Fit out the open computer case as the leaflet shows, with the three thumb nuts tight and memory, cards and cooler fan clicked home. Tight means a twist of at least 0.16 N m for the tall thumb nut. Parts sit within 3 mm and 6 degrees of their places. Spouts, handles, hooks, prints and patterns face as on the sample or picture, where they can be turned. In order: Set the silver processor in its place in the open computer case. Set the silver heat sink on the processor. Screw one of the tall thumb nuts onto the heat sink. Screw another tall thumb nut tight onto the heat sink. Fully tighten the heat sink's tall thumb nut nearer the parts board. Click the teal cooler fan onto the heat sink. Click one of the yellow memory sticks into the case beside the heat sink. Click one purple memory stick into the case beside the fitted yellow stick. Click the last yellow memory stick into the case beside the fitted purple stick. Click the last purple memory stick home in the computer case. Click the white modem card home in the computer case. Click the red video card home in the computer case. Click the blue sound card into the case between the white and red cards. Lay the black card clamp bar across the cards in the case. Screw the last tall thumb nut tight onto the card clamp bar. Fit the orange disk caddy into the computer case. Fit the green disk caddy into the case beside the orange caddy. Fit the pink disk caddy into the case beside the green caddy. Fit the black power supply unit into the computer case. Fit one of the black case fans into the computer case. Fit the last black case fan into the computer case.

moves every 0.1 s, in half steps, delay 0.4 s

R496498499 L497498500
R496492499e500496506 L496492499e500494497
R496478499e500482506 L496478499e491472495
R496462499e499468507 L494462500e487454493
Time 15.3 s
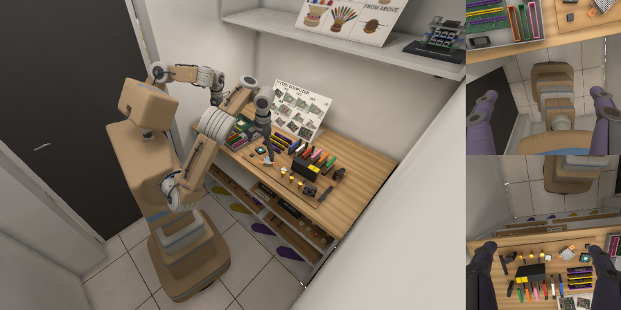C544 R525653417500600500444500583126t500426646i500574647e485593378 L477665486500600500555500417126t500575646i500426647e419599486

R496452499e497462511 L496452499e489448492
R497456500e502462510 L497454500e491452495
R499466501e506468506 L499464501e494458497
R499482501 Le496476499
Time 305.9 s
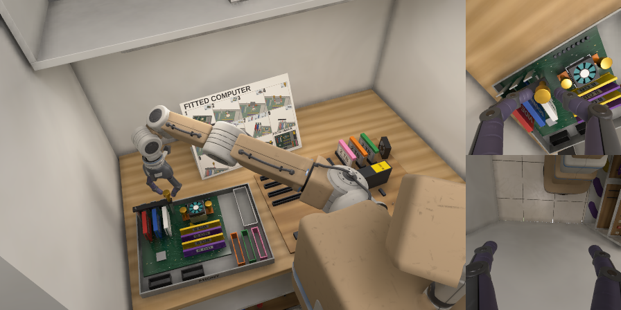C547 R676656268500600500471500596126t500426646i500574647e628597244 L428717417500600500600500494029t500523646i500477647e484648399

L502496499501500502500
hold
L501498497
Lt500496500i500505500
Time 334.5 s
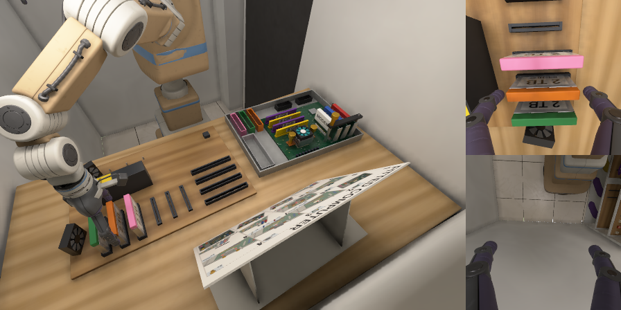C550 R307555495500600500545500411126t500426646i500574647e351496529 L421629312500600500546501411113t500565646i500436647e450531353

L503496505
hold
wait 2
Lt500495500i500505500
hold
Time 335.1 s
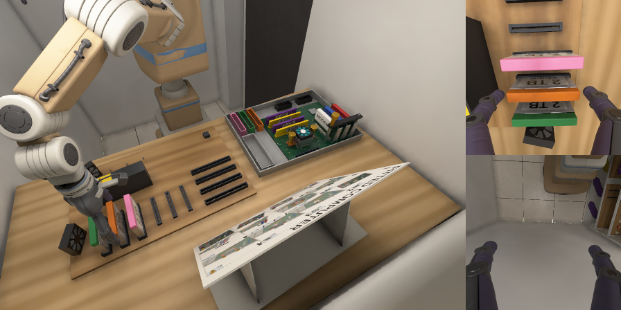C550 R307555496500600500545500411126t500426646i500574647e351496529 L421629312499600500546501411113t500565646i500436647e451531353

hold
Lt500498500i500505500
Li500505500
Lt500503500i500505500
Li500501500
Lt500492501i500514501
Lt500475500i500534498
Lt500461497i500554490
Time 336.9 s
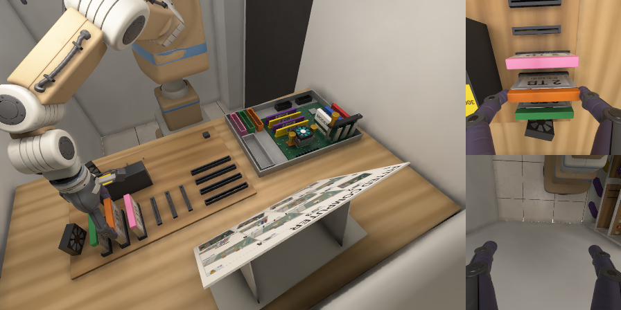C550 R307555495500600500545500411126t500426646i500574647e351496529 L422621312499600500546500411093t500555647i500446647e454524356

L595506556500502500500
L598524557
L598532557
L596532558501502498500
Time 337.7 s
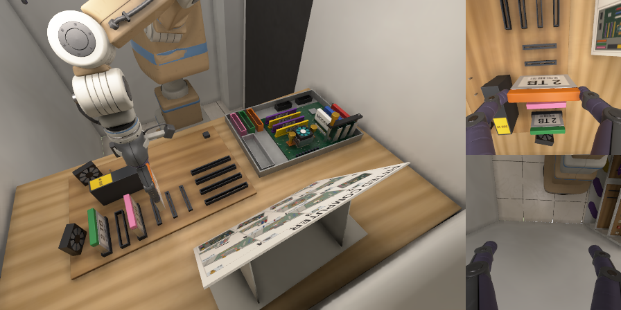C550 R307555495500600500545500411126t500426646i500574647e351496529 L454611330499600499544500410093t500555647i500446647e488518372

L539524526
L517506512
L505496505500502500500
hold
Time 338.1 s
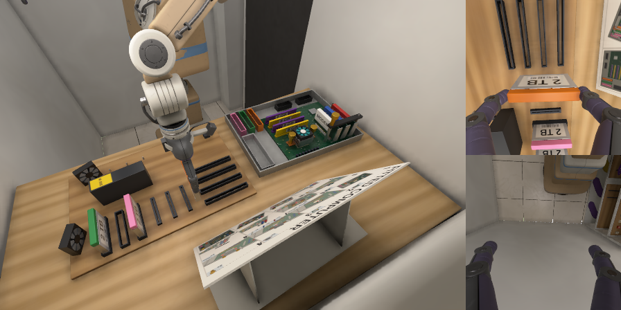C550 R307556496500600500545500411126t500426646i500574647e351496529 L471620340500600500543500410093t500555647i500446647e498520380

hold
L500496502 B499497500
B497488500
B494475500
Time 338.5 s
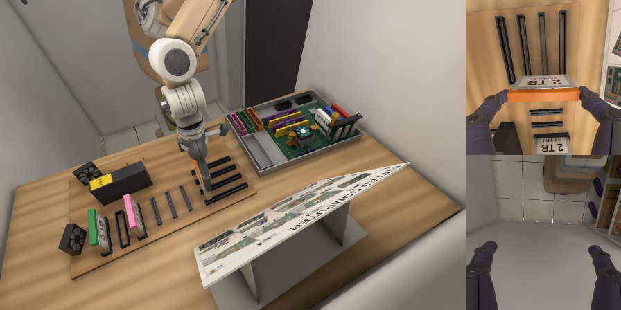C550 R307556496500600500545500411126t500426646i500574647e351496529 L475623342500600500542500409093t500555647i500446647e499520381

B491463500
B489453500
B488447500
B487444501
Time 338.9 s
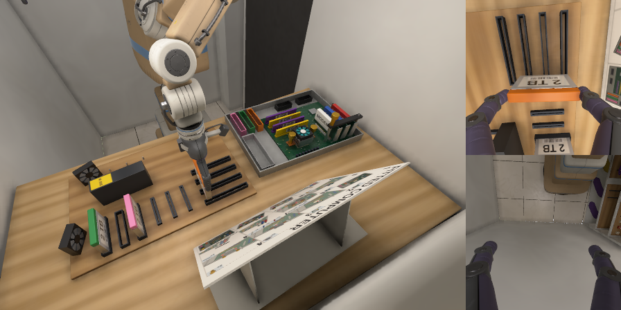C550 R307555498500600501545501411126t500426646i500574647e350496535 L474623345500600501542501409093t500555647i500446647e498520387

B487444501
B488450500
B490457500
B492467500
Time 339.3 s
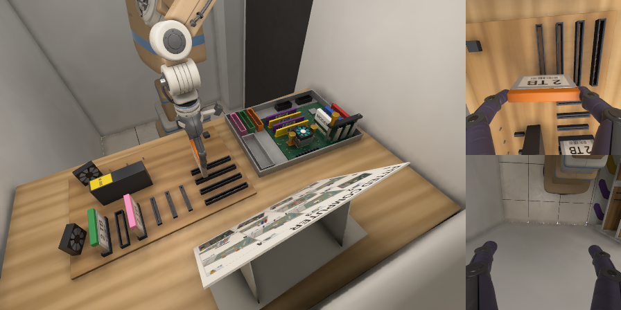C550 R301556520500600500545500411126t500426646i500574647e344496557 L469622367500600500542500409093t500555647i500446647e492520409

B495480500
hold
hold
hold
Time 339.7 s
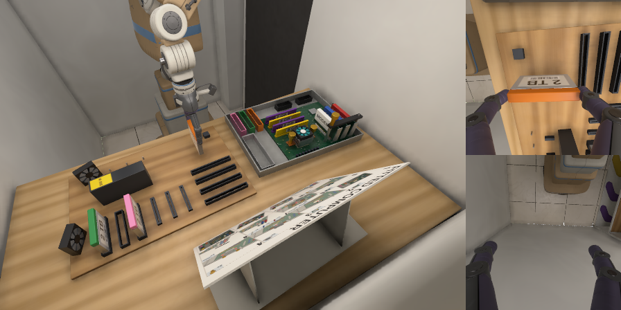C550 R296556541500600500545500411126t500426646i500574647e340496575 L464622388500600500542500409093t500555647i500446647e488520427

hold
hold
hold
hold
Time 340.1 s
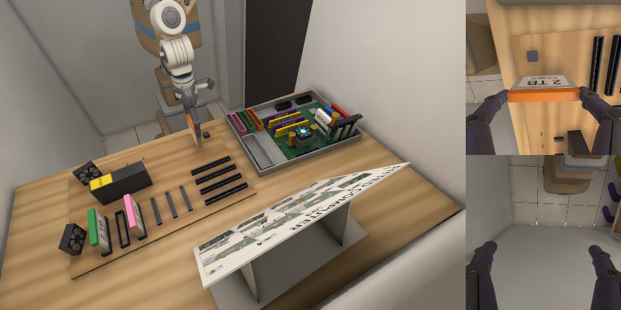C550 R296556543500600500545500411126t500426646i500574647e340496577 L464623390500600500542501409093t500555647i500446647e487520429

hold
hold
hold
Le493494497
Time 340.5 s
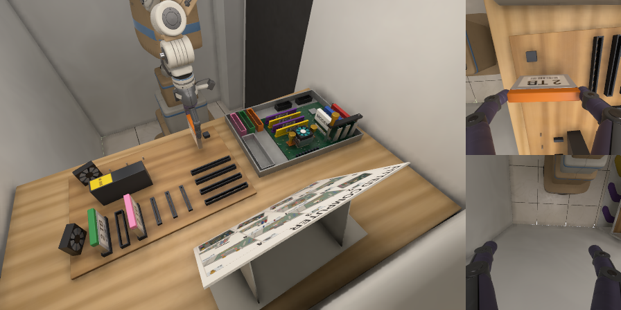C550 R296556544500600500545500411126t500426646i500574647e340496577 L464622391500600500542500409093t500555647i500446647e488520429

Le474474494
Le455458492
Le444454490
Le438458488
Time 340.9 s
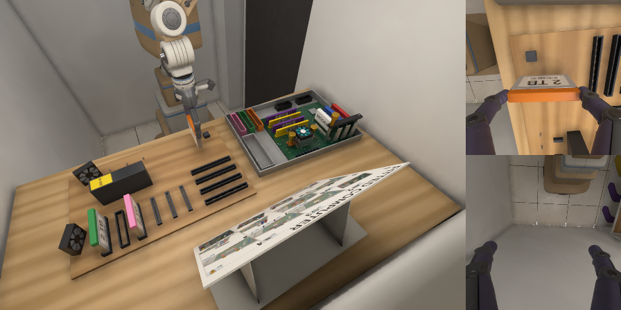C550 R296556543500600500545500411126t500426646i500574647e340496577 L464623390500600500542500409093t500555647i500446647e487519429

Le437464486
Le435470484
Le432478483
Le429484480
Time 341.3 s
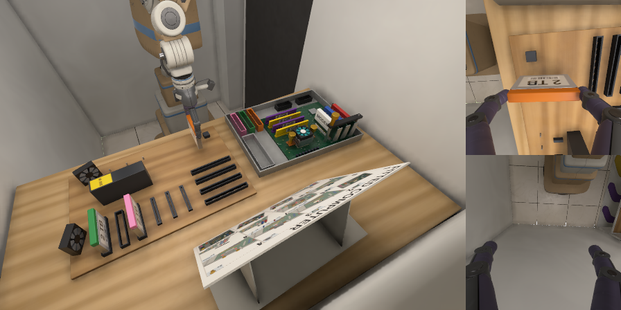C550 R296556544500600500545500411126t500426646i500574647e340496577 L464623391500600501542501409093t500555647i500446647e476510427

Le429490478
Le429498478
Le429506478
Le431512475
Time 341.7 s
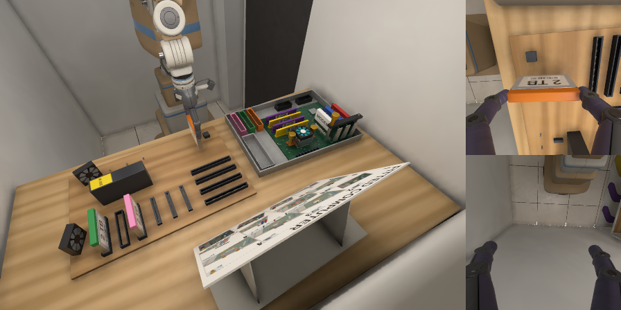C550 R296556544500600500545500411126t500426646i500574647e340496577 L464623391500600501542501409093t500555647i500446647e461504423

Le432518473
L510492508e450518479
L532482521e487506497
L560472537e518492508
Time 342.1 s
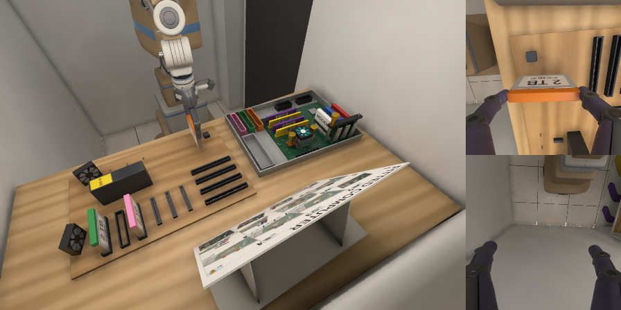C550 R296556544500600500545500411126t500426646i500574647e340496577 L464623391500600501543500409093t500555647i500446647e445505419

L583470548500502500500e538490512
L595474556500502500500e550494511
L600482559500502500500e557502507
L600488559e561510504
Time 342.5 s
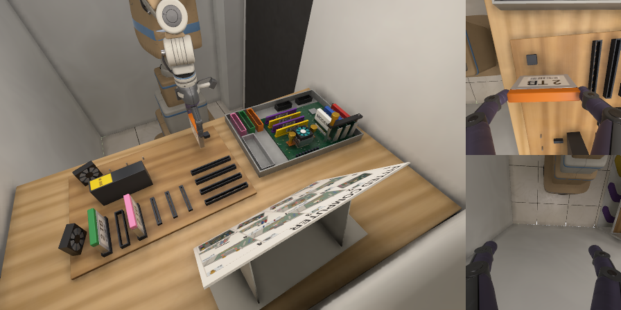C550 R295556543500600500545500411126t500426646i500574647e340496577 L468621393500600500542500409093t500555647i500446647e441506417

L600492559
L600496561500502498500
L600502559
L590508553
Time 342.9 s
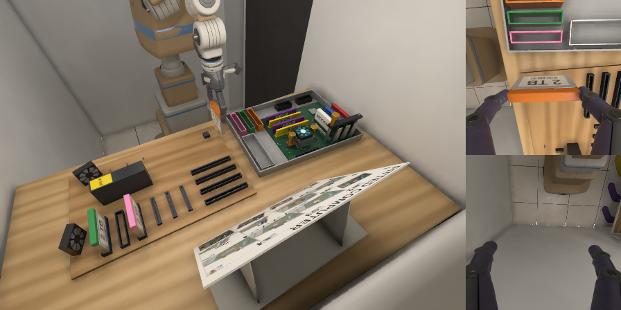C550 R296555544500600500545500411126t500426646i500574647e340496577 L489616405499600500541500409093t500555647i500446647e453506419

L562516537
L534518523501500498500
L515508511
L505498505
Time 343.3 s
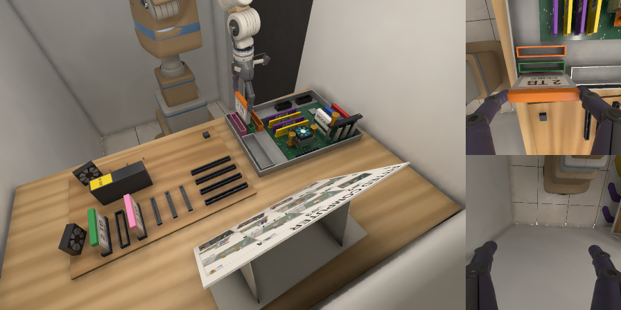C550 R296556544500600500545500411126t500426646i500574647e340496577 L510617417499600500540500408093t500555647i500446647e469510422

hold
hold
L502500500
L501502498500502502500
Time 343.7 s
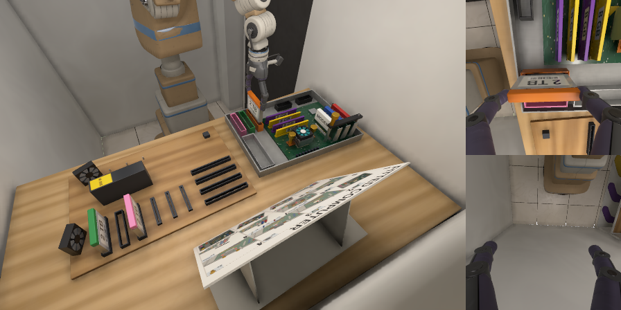C550 R296556543500600500545500411126t500426646i500574647e340496577 L517620421500600500540500408093t500555647i500446647e473513422

L500502498
L500504500
L500508502
L501512504
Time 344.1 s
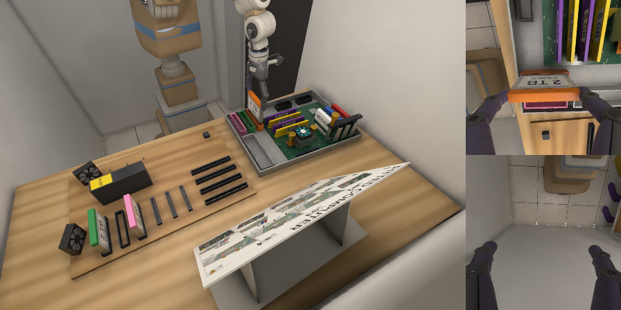C550 R296556544500600500545500411126t500426646i500574647e340496577 L517621420500600501540501408093t500555647i500446647e474514422

L501518504
L500522502
L500526502
L500528502
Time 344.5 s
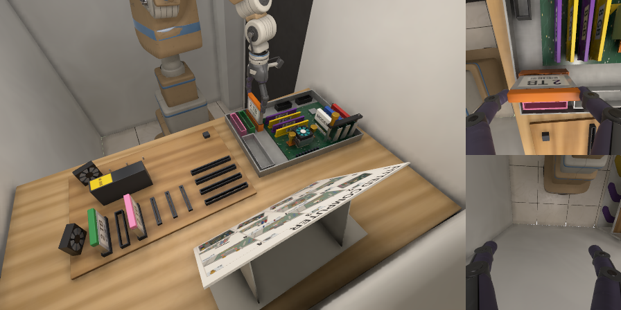C550 R296556544500600500545500411126t500426646i500574647e340496577 L517623420499600501539501408093t500555647i500446647e475515421

L500528502
L499524502
L499520502
L499520502
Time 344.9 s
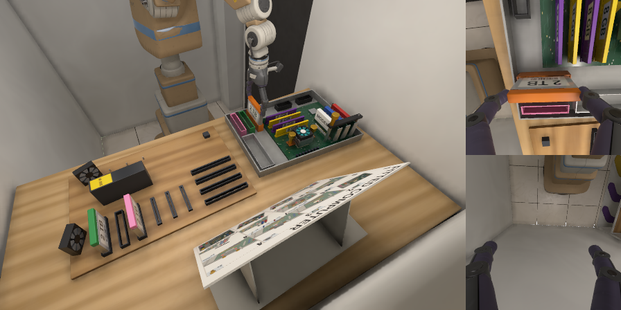C550 R296556544500600500545500411126t500426646i500574647e340496577 L517627420499600501539501408093t500556646i500446647e477518420

L500520502
L500524502
L500526502
hold
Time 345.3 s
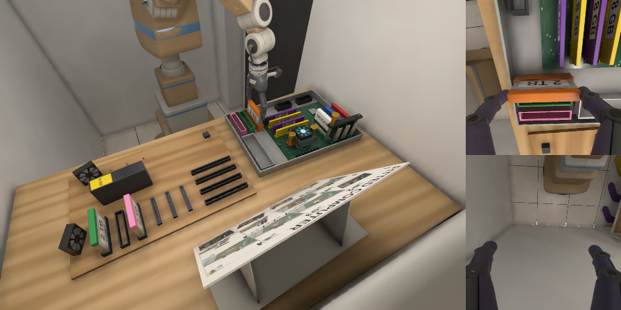C550 R296556544500600500545500411126t500426646i500574647e340496577 L517631420500600501539501408093t500556646i500446647e478520420

hold
hold
L500514500
L500506500
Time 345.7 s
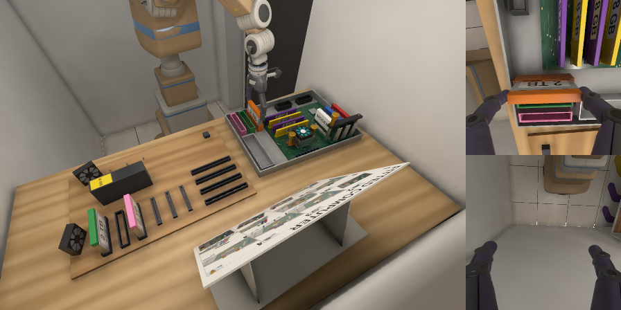C550 R295556544500600500545500411126t500426646i500574647e340496577 L517632420500600500539500408093t500557646i500447646e478521419

L500500500
L500494502
hold
hold
hold
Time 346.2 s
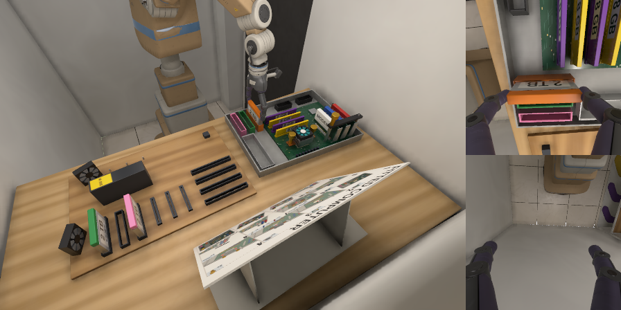C550 R296556544500600500545500411126t500426646i500574647e340496577 L517631420500600501539501408093t500556646i500447646e478520420

L500496502t500469498i500546492
Lt500489501i500516501
Lt500501500i500499500
Lt500503500i500497500
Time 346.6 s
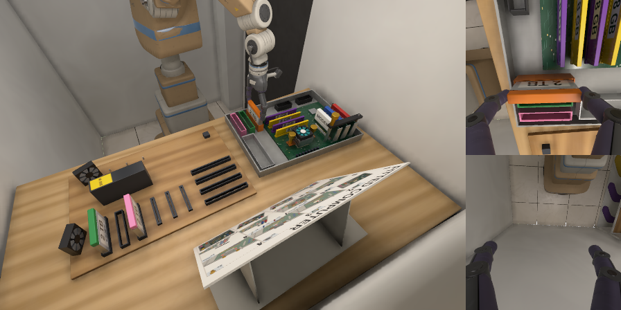C550 R296556543500600500545500411126t500426646i500574647e340496577 L517631420499600501539501408093t500556646i500447646e478520420

Lt500505500i500496500
Lt500507500i500493500
Lt500504500
Lt500500499i500497500
L500496502t500498500
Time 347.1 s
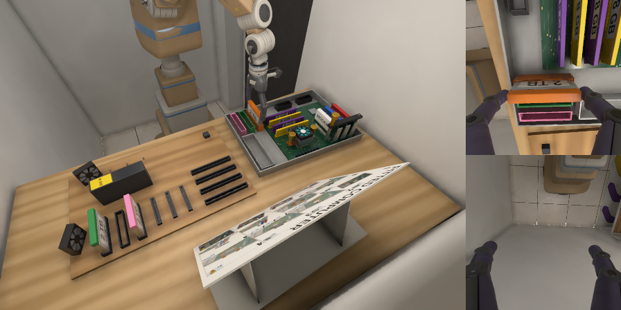C550 R296556544500600500545500411126t500426646i500574647e340496577 L517631420499600501539501408099t500559646i500444646e478520420

L500484502t500498500i500501500
L501470504
L501464504
L500466502498500499500
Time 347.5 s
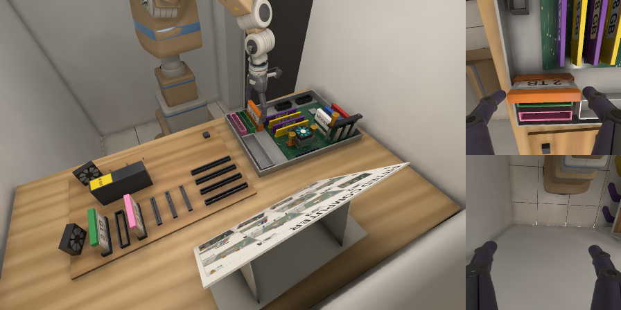C550 R296556544500600500545500411126t500426646i500574647e340496577 L517631420499600501539501408108t500563646i500438646e478520420

L500478502
hold
hold
hold
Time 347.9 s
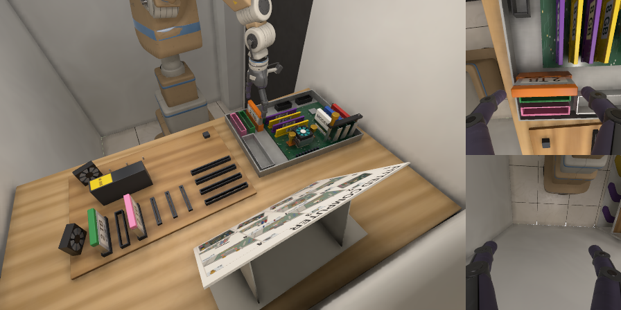C550 R296556544500600500545500411126t500426646i500574647e340496577 L517625420500600500539501408106t500562646i500439646e475515421

hold
hold
hold
hold
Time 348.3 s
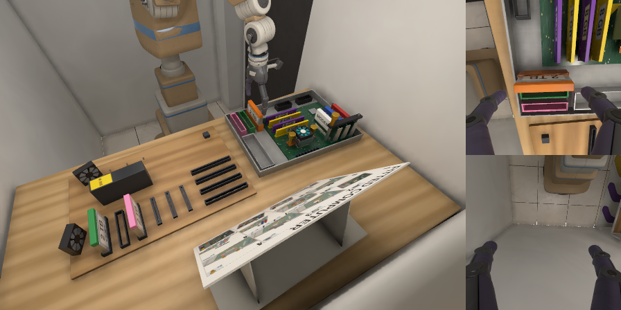C550 R296556544500600500545500411126t500426646i500574647e340496577 L517624420500600500539500408106t500562646i500439646e475515422

hold
L483486490t500503500i500497500
L461474474500498500500
L436474455i500497500
L419484443
L411492437500498502500
L411496435e439490486
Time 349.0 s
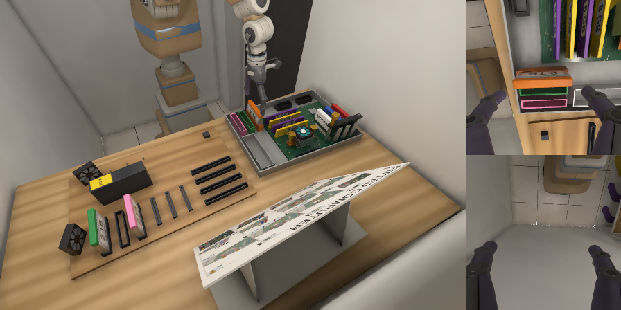C550 R296555544500600500545500411126t500426646i500574647e340496577 L513621417500600500540500408111t500564646i500437646e470512421

L413496436498498500500e441492487
L411498435498498500500e446494490
L409506435499498502500e455502490
L414514438
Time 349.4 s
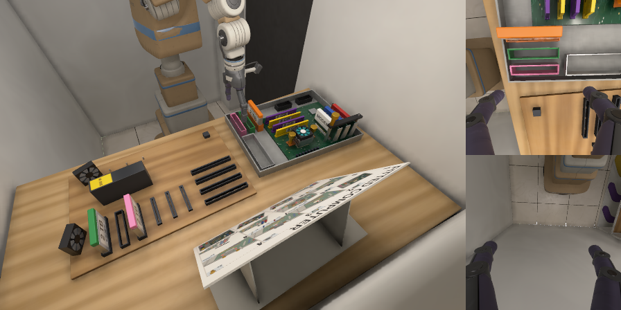C550 R296556543500600500545500411126t500426646i500574647e340496577 L494619403500600500541500409113t500565646i500436646e456508418

L433516452
L451514464498498500500
L473508482
hold
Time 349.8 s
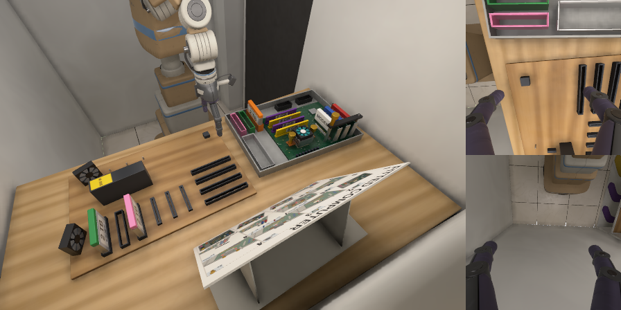C550 R296556544500600500545500411126t500426646i500574647e340496577 L475621389500600500542500409113t500565646i500436646e446508415

hold
hold
hold
B505506500
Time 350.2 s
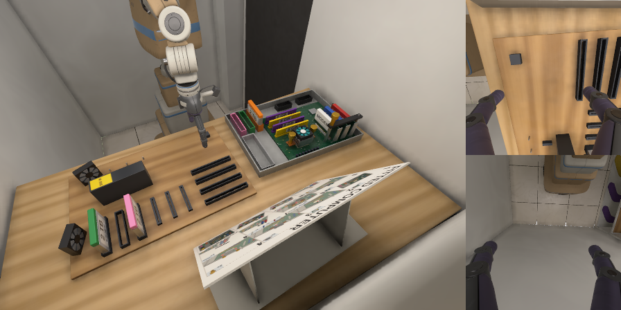C550 R296555544500600500545500411126t500426646i500574647e340496577 L468624383501600500543500410113t500565646i500436646e443510414

B514517500
B523529499
B530537499
B535543499
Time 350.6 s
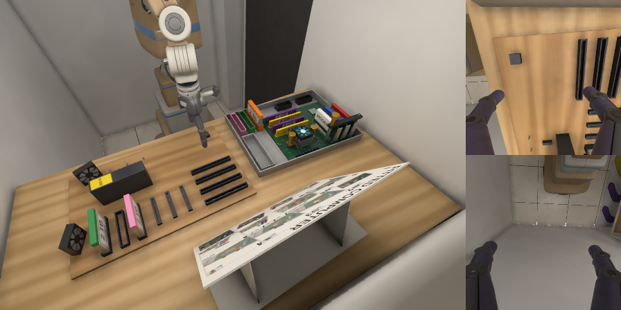C550 R296555543500600500545500411126t500426646i500574647e340496576 L468624383500600499543499410113t500565646i500436646e443510413

B535543499
B532541499
B527534500
B520525500
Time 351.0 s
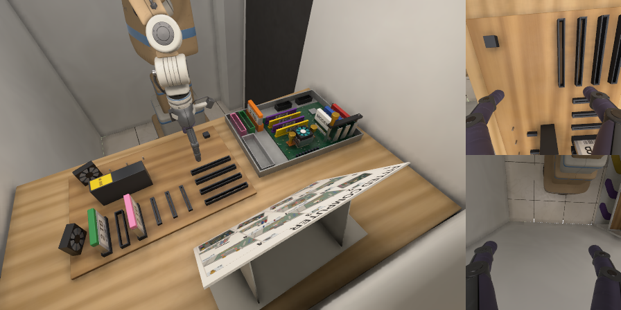C550 R291556523500600500545500411126t500426646i500574647e336496556 L463624363500600500543500410113t500565646i500436646e439510394

B510513500
hold
hold
hold
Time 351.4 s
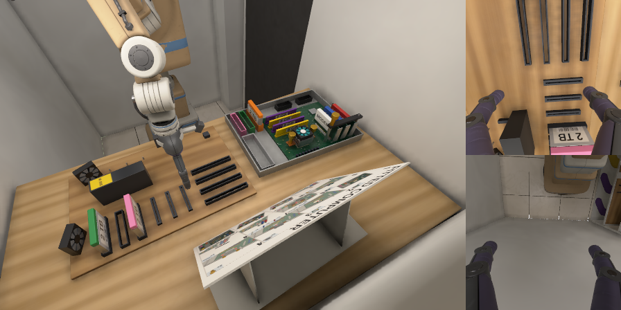C550 R287555505500600500545500411126t500426646i500574647e332496539 L459624344500600500543500410113t500565646i500436646e435510375

hold
hold
hold
hold
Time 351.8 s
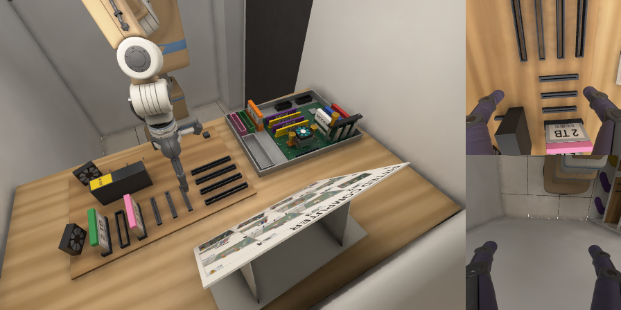C550 R288555505500600500545500411126t500426646i500574647e332496538 L459623344500600499543499410113t500565646i500436646e435510374

hold
hold
L478486485
L452474464
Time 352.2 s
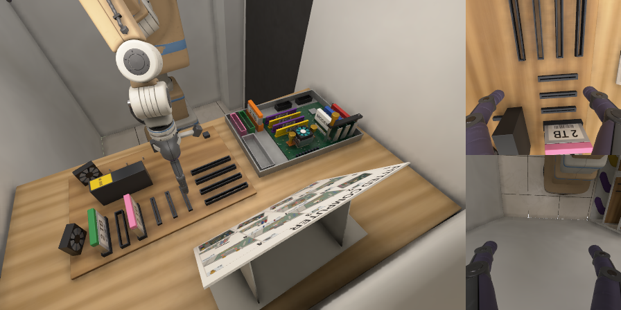C550 R287555504500600500545500411126t500426646i500574647e332496537 L459624344500600500543500410113t500565646i500436646e435510374

L432468448500498500500
L420470439
L412480435
L410492433e466528479
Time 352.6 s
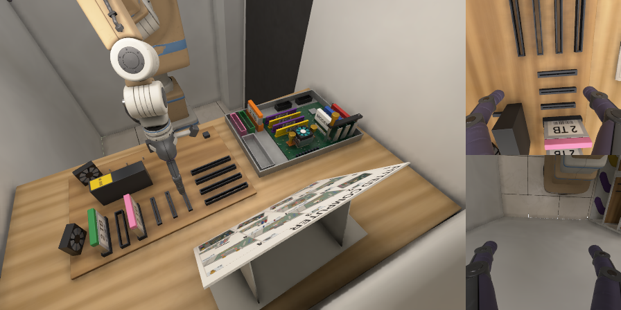C550 R287555504500600500545500411126t500426646i500574647e332496537 L454622340500600500543500410113t500565646i500436646e432509375

L412498433500498502500e467536475
L411498431
L414502434498498500500
L418510441
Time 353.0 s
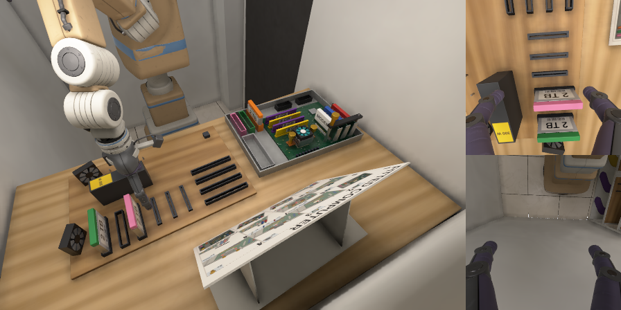C550 R287556504500600500545500411126t500426646i500574647e332496537 L435618325501600500543500410113t500565646i500436646e426511373

L440518457499498502500
L462520472
L485512487
hold
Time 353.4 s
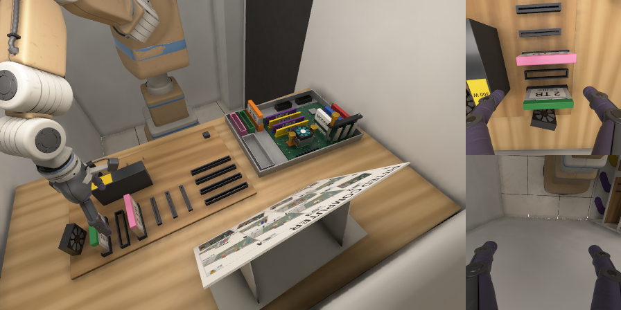C550 R287555504500600500545500411126t500426646i500574647e332496538 L416619311501600501545500411113t500565646i500436646e420522366

hold
hold
hold
hold
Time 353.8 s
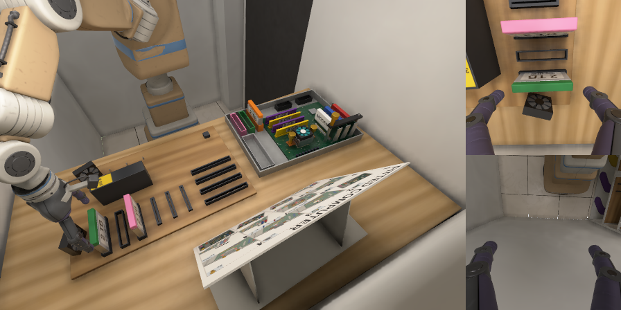C550 R287555504500600500545500411126t500426646i500574647e332496538 L411623306500600501545501411113t500565646i500436646e419528364

L501510504
L499522506
L501528506
L501524504
L501514504
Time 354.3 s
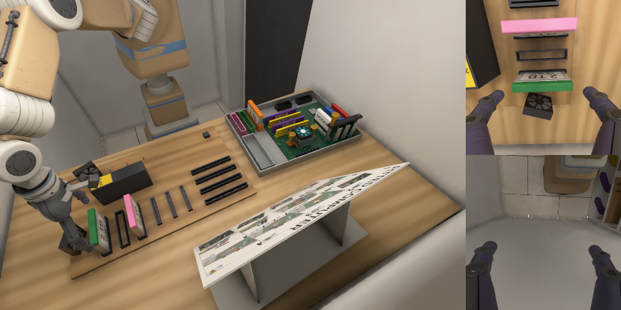C550 R287555504500600500545500411126t500426646i500574647e332496538 L411623306500600500545500411113t500565646i500436646e418528364

L501502504
hold
hold
hold
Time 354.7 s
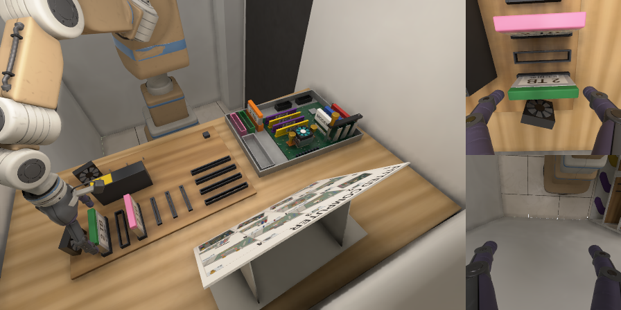C550 R287555504500600500545500411126t500426646i500574647e332496538 L411629307500600500545500411113t500565646i500436646e418531362

Lt500493500i500505500
hold
Li500505500
Li500505500
Li500506500
Lt500499500i500506500
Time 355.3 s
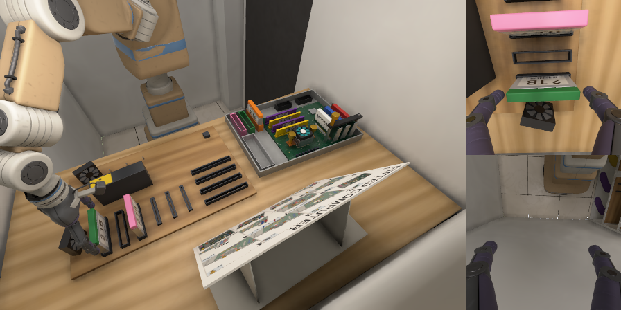C550 R287555504500600500545500411126t500426646i500574647e332496538 L411630307500600500545500411107t500561646i500438646e418531362

Lt500497500i500501500
Lt500500501i500502501
Lt500486501i500524500
Lt500470499i500547494
L500492502t500459495i500561485
L500480502
L503462505t500458493i500560483
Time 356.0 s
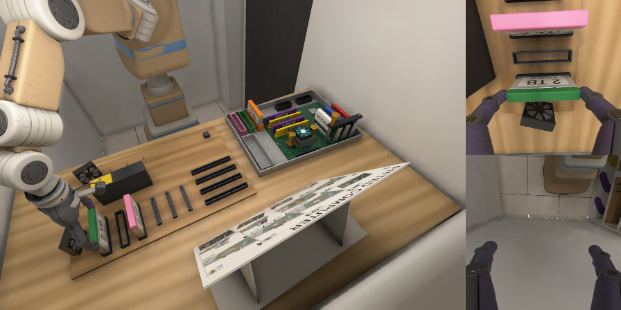C550 R287555504500600500545500411126t500426646i500574647e332496538 L411630307500600500545500411098t500558646i500443646e418531362

L516438515498500499500
L529418528
L543414543
L556420554e515430544
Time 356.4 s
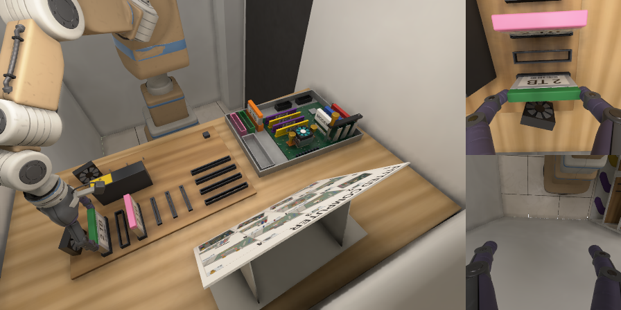C550 R287555504500600500545500411126t500426646i500574647e332496538 L411627307500600500545501411093t500556646i500446647e418529363

L566436560502502500500e519440545
L569456564e545446543
L574486567502502500500e560458535
L576514570e559474525
